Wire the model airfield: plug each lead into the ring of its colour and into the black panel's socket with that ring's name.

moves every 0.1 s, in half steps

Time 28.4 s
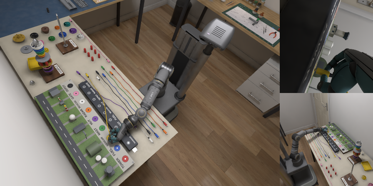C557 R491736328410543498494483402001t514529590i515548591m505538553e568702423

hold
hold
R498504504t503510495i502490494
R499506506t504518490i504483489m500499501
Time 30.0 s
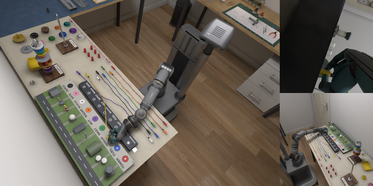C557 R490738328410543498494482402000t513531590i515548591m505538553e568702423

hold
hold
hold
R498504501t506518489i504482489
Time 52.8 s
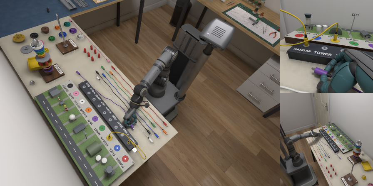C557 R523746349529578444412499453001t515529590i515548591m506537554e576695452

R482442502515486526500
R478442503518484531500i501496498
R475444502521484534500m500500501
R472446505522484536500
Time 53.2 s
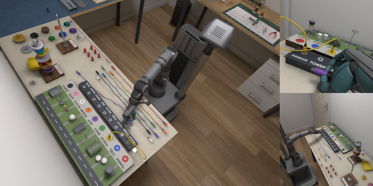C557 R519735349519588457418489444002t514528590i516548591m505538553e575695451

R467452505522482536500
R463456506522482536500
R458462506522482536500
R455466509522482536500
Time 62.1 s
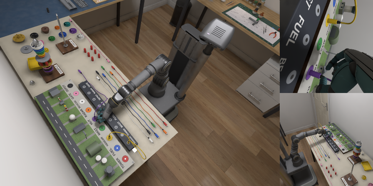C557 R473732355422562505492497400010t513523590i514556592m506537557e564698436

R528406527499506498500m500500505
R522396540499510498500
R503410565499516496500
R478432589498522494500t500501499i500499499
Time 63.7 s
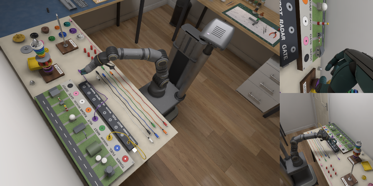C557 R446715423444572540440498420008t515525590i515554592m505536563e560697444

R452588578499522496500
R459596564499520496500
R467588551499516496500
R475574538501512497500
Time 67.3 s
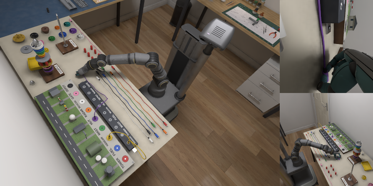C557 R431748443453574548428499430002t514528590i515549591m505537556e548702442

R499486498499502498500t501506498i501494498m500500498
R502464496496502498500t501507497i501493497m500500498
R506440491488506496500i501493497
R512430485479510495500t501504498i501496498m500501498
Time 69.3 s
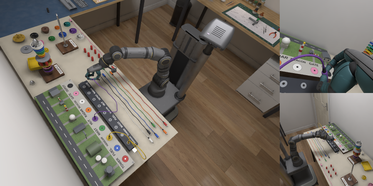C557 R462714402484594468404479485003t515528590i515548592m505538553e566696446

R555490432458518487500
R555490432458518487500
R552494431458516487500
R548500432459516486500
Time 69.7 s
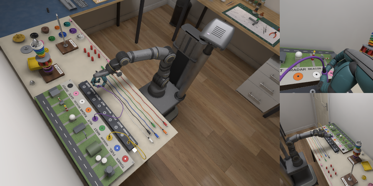C557 R471713391486585449401483498003t515528590i515548592m505538553e572695451

R537516437459518486500
R522530444461518488500
R505552453461518488500
R489568462462516490500
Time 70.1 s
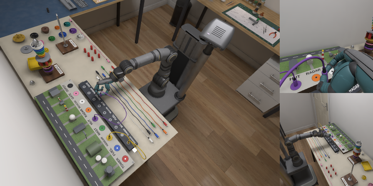C557 R475718379485570430401493514003t515528590i515548592m505538553e575695452

R481576472467514491500
R479574480473512492500
R485562488482508495500
R491552494
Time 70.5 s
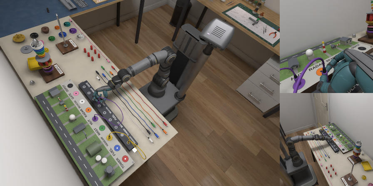C557 R472730375483559421402499521003t515528590i515548592m505538553e572695450

R496532498497502499500
hold
hold
hold
hold
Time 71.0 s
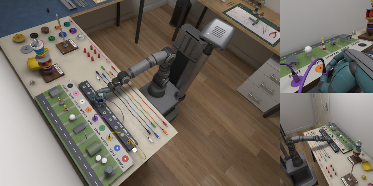C557 R472733375483558421402500521003t515528590i515548592m505538553e572695449

R498504501507500500500
R498508501513500501500
R498510501514500503500
R500512500511500502500
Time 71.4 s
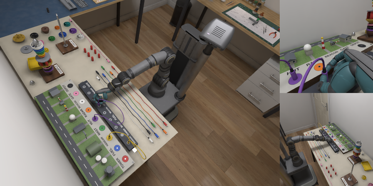C557 R472735375482563425402497521003t515528590i515548592m505538553e572695449

R498512501
R497512499
R497508499
R497506499
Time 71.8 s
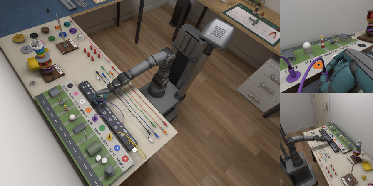C557 R472736375482564426402497521002t515528590i515548592m505538553e571695448

R498506501
R498506501t500505498i501495497
R501506502
R503506501t500507497i501494497
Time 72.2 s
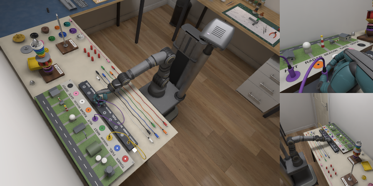C557 R472737376482564426402497521003t515528590i515548591m505538553e571695448

R503508498i501493496m500500499
R501508494t500508496
R499508496t500509496i502492496
R496508498
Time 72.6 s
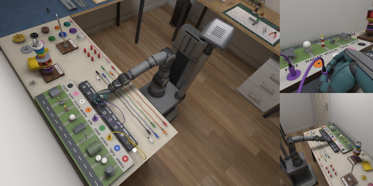C557 R472737375482564426402497521002t515528590i516548591m505538553e571695448

hold
hold
hold
hold
R502504499
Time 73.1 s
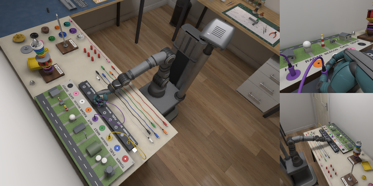C557 R472738375482564426402497521002t516528590i517548591m505538553e571695448

Ri500492495
R501506502t500510495
R499506503
R497504502
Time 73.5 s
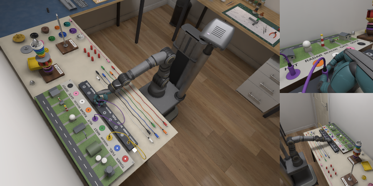C557 R472738376482564426402497521002t515528590i515548591m505538553e571695448

R493504500
R495504496
R499504496
hold
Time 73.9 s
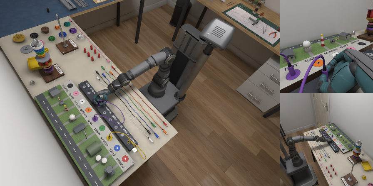C557 R472738375482564426402497521002t516528590i515548591m505538553e571695448

R502504499
hold
R500504500
hold
hold
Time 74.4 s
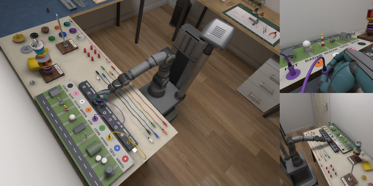C557 R472738375482564426402497521002t515528590i515548591m505538553e571695448

R502506499t500512494i502489494
R505508497t501519489i504483489m500500501
R503510498t502523485i504479485
R500512500i503479484
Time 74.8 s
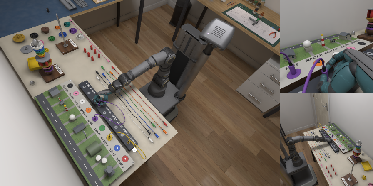C557 R473738375481564425402496521002t515529590i516549591m505538553e571695448

R496516501
R493518500t503523484m500500499
R495518496t503523484
R501518494
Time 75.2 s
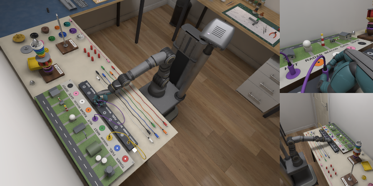C557 R472739375481564425402496521001t516529590i516548591m505538553e571695448

R507516496
R507516500t501521486i505478483
R503512505t501518488
R496510515t502516491i504481485
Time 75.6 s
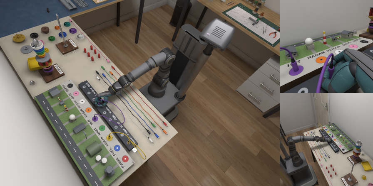C557 R473740373482564426402496520000t516536586i516544590m505538552e571695448

Rt502517489
R496510512t502518489i504481486
Rt502519487i504481485
Rt503520487
Rt503521486i505481483
Rt503521485
Ri505480482
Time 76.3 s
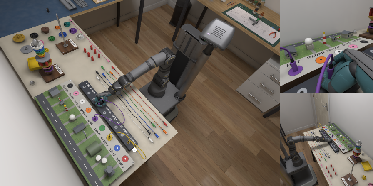C557 R473741374482564426402496520000t516536589i516542591m505538552e571695447

Ri505481483
R498504511t501513491i503487489m500500502
R498500511t499499499i500502498m500498506
Rt498488502i498514501m500499508
R498498511t498487502i498515500
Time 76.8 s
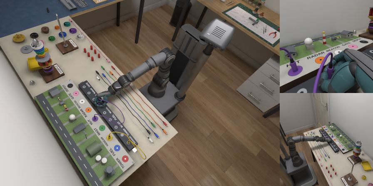C557 R473741374482565426402497521000t515530590i515550592m506536559e571695447

R498492511t498487503i498515500m500500505
R499484503t499494501i499507500m500500503
R498486501t500498500i500501500
Ri500498500
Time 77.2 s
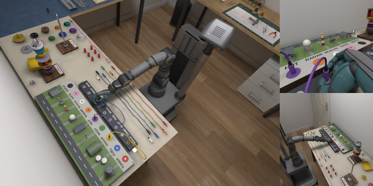C557 R473738375482564426402497521013t514522591i514559591m505536563e571695448

hold
hold
R498500501
R498500504t500502500i500498500
Rt500502499m500500499
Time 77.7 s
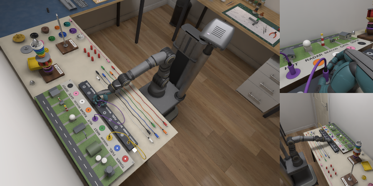C557 R472738376482564426402497521011t514522591i514556591m505536563e571695448

Rt500501500m499500500
Rt500501499i500498499
Rt500504499i501496499m500500498
Rt500504500i500496500m501500500
Ri500496501m500500501
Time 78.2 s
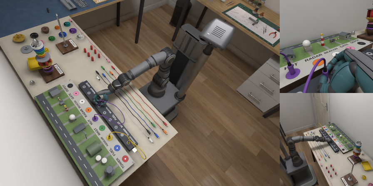C557 R472738376482564426402497521005t515526590i515552591m505536561e571695448

Rt500502501i500496501
Rt500502500i500495500
Rt500502500i501495500
Rt500499499i500499499
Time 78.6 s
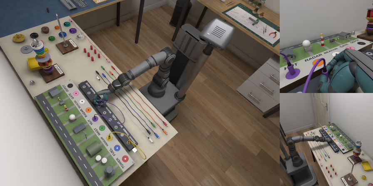C557 R472738376482564426402497521002t515527591i515549592m505536562e571695448

Rt501501498i501497497m500501499
Rt501505497i501495496m500500497
Ri501494497
Rt500506498i501493497m500500497
Rm500500497
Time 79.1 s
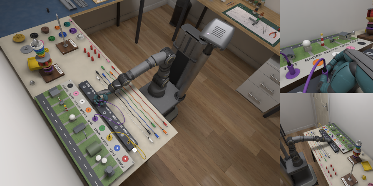C557 R472738376482564426402497521002t515528590i515548591m505536559e571695448

hold
Rm500500497
hold
hold
R502500499t501512494i502488493m500501498
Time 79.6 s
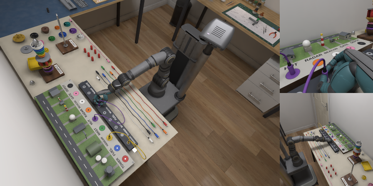C557 R472738376482564426402497521002t515528590i515548591m505536556e571695448

R504502495t503520488i505481486
R502504496t503523485i504478483
R499508498t504524484i504478482m500500499
R497512499
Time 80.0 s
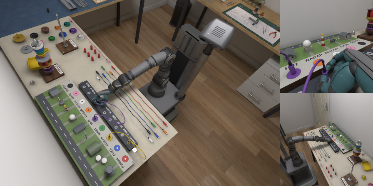C557 R473738375482564425402496521002t514528590i516548592m505537554e571695448

R494514499m500500499
R495516496
R501514494
R507514496
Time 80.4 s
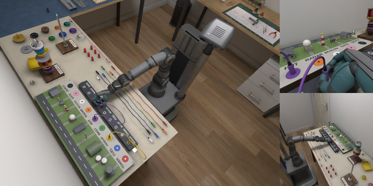C557 R472739375481564425402496521001t516529590i516548592m505537553e571695448

R509514499
R506514501t502521485
R502514503
R499514506t501518489i505477481
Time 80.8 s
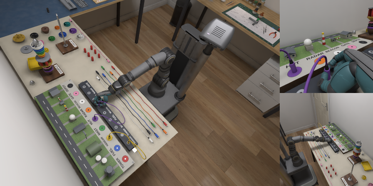C557 R473740374482564425402496521000t517532588i516548592m505537553e571695448

hold
hold
hold
R499506506t500510495i502486492
R501500504t500501500i500499500
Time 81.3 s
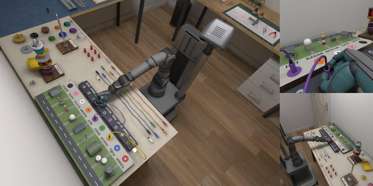C557 R473740374482564425402496521000t517532588i516548592m505537553e571695448

R501496504t500499500i500501500
R499496503t500499499
R501494509t500498499i500500499
R502488518t500498500i500501499
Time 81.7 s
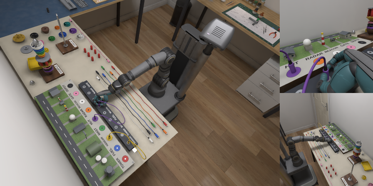C557 R473739376482565426402497521003t516529588i516552593m505537553e571695448

R505480528t499493501i499506499m500499503
R507470532t499494502i499506499m500500505
R510456529508496502500t499496502i499503500m500500505
R513438523519492504500t499499501i499500500m500500505
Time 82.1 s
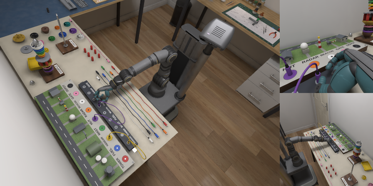C557 R475733381482566427402496520011t515523590i515557592m505537558e574695452

R518420519529488507500m500500504
R521412520534486508500m500500503
R518416527537484509500m500500502
R513430530540482509500
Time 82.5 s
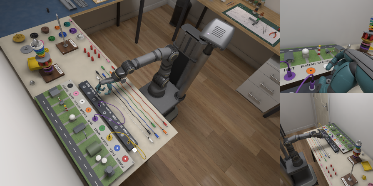C557 R478719385485579441401488509010t515523590i514556592m505537562e577695454

R507448532540482509500
R501464533540484509500
R497478536540484509500
R494488538540484509500
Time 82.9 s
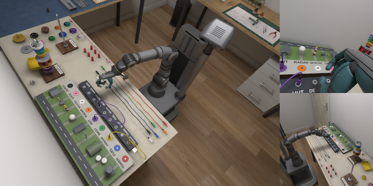C557 R479713392485591460402482495010t515523590i514556592m505537562e576695454

R492496539540482509500i500499500
R490500538540482509500
R488504539540484509500
R486508541540484509500
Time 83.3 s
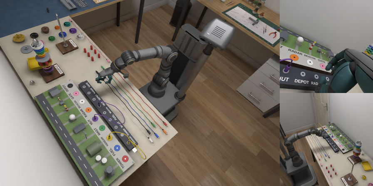C557 R477713399483597482404479480010t515523590i514555592m505537562e575695453

R486508541540484509500t499501501i500499500
R487510542540484509500t499500500
R489512541540484509500t500502499i501497498
R489516541540484509500t500501500i500499500
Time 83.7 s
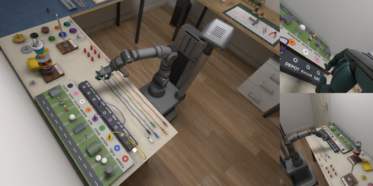C557 R475715407479598501408480468009t514524590i515554591m505537562e575695453

R486518541540482509500
R486522541540482509500t500499501
R486530541540482509500t501500500
R488534539538484510500t500501500
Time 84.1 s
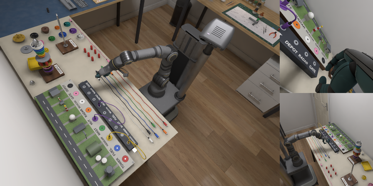C557 R473719415471593524414485452008t515524591i515554592m505537562e576695454

R487542538540484509500t500501500
R487550538540484509500
R486558536538484510500
R487562535536484510500
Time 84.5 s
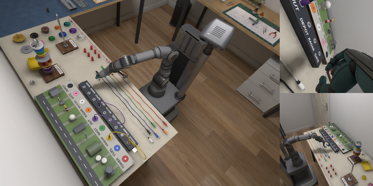C557 R470728423462583542420493441008t515525591i515554592m505537562e577695455

R488560529532486508500
R490554524526490507500
R493536514517494503500
hold
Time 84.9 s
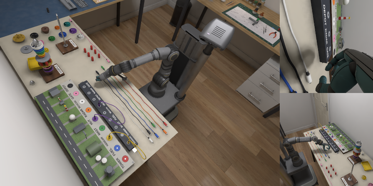C557 R469736427457574551423500436007t515525591i515554592m505537562e578695456

hold
hold
R490512507
R481524515
R472538523
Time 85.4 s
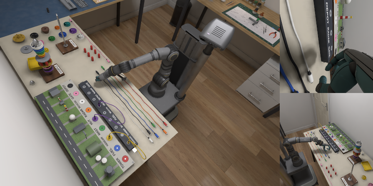C557 R467738428457574551423500436007t515525591i515554592m505537562e577695455

R471542525
R477542520
R483540514
R491532508
